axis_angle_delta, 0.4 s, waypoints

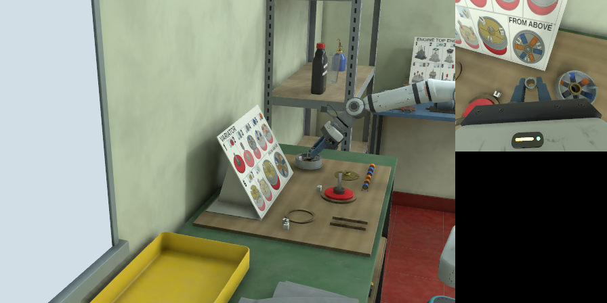R 656 171 120, 56 35 -75, 53 -85 1, 23. Base. Camera -25 1949 799, 48 -81 -34, -86 -51 0

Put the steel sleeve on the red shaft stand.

position: -13.3 9.6 1.6; rotation: 0.08 -0.17 -0.98 19.9; gripper: 1.7
base: 0.0 0.0 0.0
